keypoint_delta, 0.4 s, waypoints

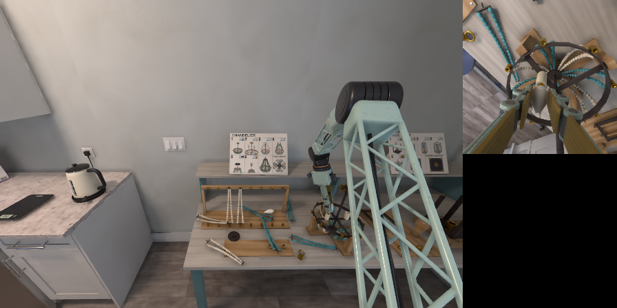R 587 676 707, 26 92 -28, 69 2 72, 31. Base. Camera 881, 0 42 91, 100 0 0

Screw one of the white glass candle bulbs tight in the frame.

R530501513425503507478500452 B500500500
